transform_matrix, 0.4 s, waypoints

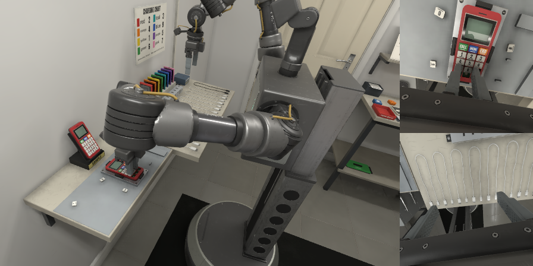R 422 -179 277, 0 0 -100, 0 -100 0, 110. L 490 272 42, 0 0 -100, -11 -99 0, 20. Base. Camera 208 790 645, 10 -80 -59, -97 -22 14
right matrix: 1.000 -0.001 0.001 0.422 -0.001 -1.000 0.001 -0.179 0.001 -0.001 -1.000 0.277; gripper: 0.110
left matrix: 0.994 -0.112 -0.003 0.490 -0.112 -0.994 -0.002 0.272 -0.003 0.002 -1.000 0.042; gripper: 0.020
base: 0.000 0.000 0.000

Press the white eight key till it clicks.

right matrix: 1.000 -0.001 0.001 0.421 -0.001 -1.000 0.000 -0.178 0.001 0.000 -1.000 0.277
left matrix: 0.994 -0.112 -0.001 0.492 -0.112 -0.994 -0.005 0.283 -0.001 0.005 -1.000 0.037
